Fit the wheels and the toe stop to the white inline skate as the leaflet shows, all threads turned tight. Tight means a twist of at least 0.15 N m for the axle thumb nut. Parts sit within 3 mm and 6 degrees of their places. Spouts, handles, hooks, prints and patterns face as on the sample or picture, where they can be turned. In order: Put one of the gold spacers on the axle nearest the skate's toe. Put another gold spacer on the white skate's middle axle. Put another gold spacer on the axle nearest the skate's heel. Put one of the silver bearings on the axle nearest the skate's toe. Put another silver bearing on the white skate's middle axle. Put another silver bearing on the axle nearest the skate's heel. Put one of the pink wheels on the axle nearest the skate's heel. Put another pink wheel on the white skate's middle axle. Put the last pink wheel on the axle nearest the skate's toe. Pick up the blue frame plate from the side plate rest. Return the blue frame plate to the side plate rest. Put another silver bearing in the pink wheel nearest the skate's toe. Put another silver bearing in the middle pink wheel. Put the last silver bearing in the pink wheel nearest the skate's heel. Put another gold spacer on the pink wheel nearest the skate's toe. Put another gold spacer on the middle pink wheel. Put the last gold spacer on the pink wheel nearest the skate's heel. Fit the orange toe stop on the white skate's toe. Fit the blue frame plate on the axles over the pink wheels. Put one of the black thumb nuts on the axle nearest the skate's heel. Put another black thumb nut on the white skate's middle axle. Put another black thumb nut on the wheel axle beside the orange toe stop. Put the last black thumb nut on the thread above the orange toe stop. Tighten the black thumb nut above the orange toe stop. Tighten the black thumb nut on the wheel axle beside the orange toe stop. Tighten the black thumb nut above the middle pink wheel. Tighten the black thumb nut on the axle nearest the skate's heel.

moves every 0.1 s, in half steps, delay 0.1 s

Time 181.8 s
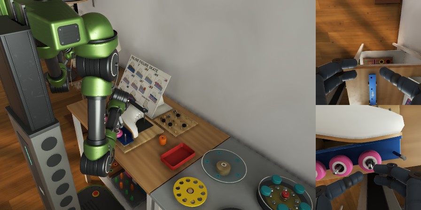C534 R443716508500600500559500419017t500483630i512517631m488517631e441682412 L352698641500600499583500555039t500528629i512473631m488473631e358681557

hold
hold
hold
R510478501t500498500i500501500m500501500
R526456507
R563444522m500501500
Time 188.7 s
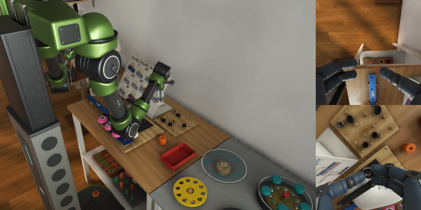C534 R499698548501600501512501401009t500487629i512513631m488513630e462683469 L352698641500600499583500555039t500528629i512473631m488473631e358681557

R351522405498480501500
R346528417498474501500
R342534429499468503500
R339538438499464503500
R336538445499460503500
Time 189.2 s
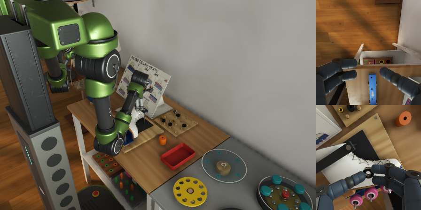C534 R469703532501600500528500404009t500487629i512513631m488513630e447688446 L352698641500600499583500555039t500528629i512473631m488473631e358681557

R334536450499458503500
R336534457499458503500
R345532463501460502500
R380540471501468502500
R422546481501478502500
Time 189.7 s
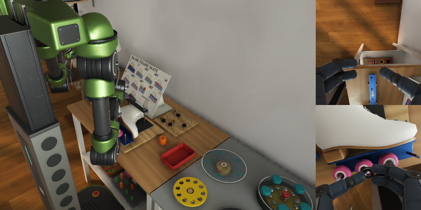C534 R437709523501600500553500415009t500487629i512513631m488513630e445687429 L352698641500600499583500555039t500528629i512473631m488473631e358681557

R460540489
hold
hold
hold
hold
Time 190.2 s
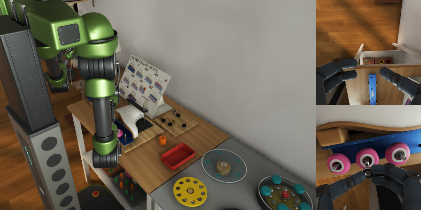C534 R430715522500600500559500419009t500487629i512513631m488513630e448686425 L352698641500600499583500555039t500528629i512473631m488473631e358681557

hold
R507506503
R510514508
R510520508
R508520505i500491495m500493497
R503522501
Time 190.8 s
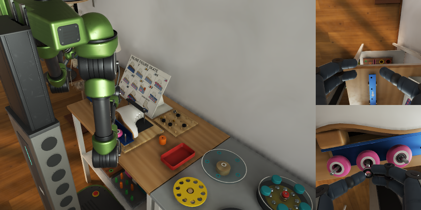C534 R431717523500600500559500419009t500487629i512513631m488513630e447686426 L352698641500600499583500555039t500528629i512473631m488473631e358681557

R501524497
R500528496
R501530497
R501528497
R501524497
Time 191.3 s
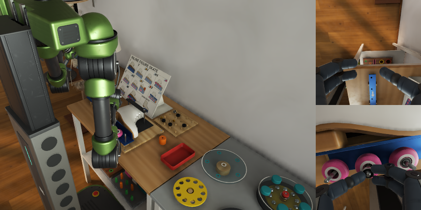C534 R432723523500600500559500419009t500486629i512513631m488512631e447686424 L352698641500600499583500555039t500528629i512473631m488473631e358681557

R501518497
R501514497
hold
R501514497
hold
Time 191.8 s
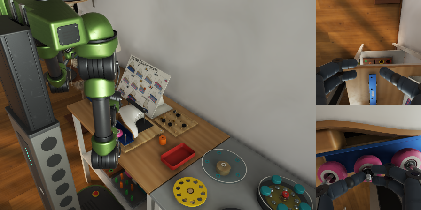C534 R431725523500600501559501419009t500487628i512514631m488513631e447686424 L352698641500600499583500555039t500528629i512473631m488473631e358681557

hold
R501502497t500507496i500492496m500495497
R501496497t500502499i500497499m500498499
R501488497t500499500i500501500m500501500
R499480498t500498500i500502500m500502500
R493480507t500497500i500503500m500503500
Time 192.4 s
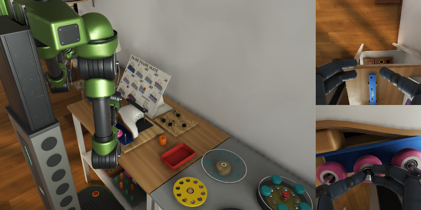C534 R432724523500600500559500419011t500486628i512514631m488514631e447686424 L352698641500600499583500555039t500528629i512473631m488473631e358681557

R487488513m500503500
R486500516498500501500t500498501
R490510514
R494520509t500499501
R497524502500500500500
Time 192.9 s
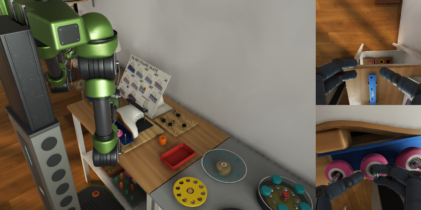C534 R430724526500600499559500419016t500483629i512517631m488516631e447687428 L352698641500600499583500555039t500528629i512473631m488473631e358681557

R499526498
R500528496
R501526497
R499518498
R499500498m500502504
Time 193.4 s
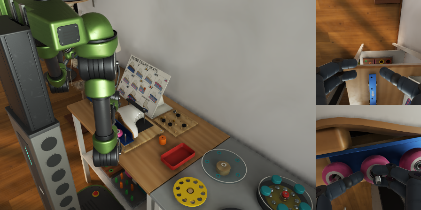C534 R429726526500600500559500419015t500483629i512515628m488515628e447686428 L352698641500600500583500555039t500528629i512473631m488473631e358680557

R499478498i500503504
R501454497i500503505m500503505
R502434492
R506436480i500500501m500500499
R510452468i500499498m500499498
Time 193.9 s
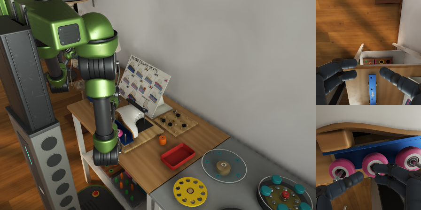C534 R429720526500600500559500419018t500483629i512518633m488518633e447687429 L352699641500600499583500555039t500528629i512473631m488473631e358681557

R511474469
hold
hold
hold
hold
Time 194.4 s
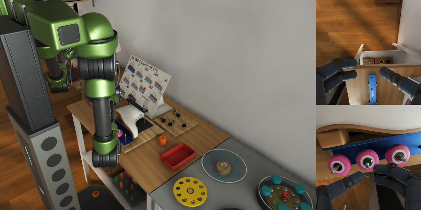C534 R431715522500600500559500419017t500483629i512517631m488517631e447686426 L352698641500600499583500555039t500528629i512473631m488473631e358681557

hold
R502476496t500491500i500508500m500508500
R511452498500502500500t500483502i500516502m500517502
R537422503500506500500t500482505i500517505m500517505
R568408507500512500500m500512504
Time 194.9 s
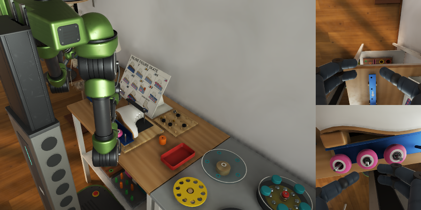C534 R432711522500600500558500419038t500472631i512527632m488527632e447686427 L352698641500600499583500555039t500528629i512473631m488473631e358681557

R606416511500518500500
R635436512500522500500
R652458513501526497500
R661472512501530497500
R664482513501532497500
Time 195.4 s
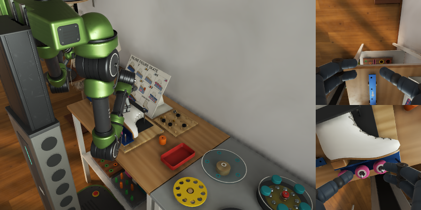C534 R455697525499600500547501412055t500463634i512535635m488535635e445688438 L352698641500600499583500555039t500528629i512473631m488473631e358681557

R666490512499534498500
R666502512499536498500
R665514515499538498500
R661522527496542498500
R654524545492542498500
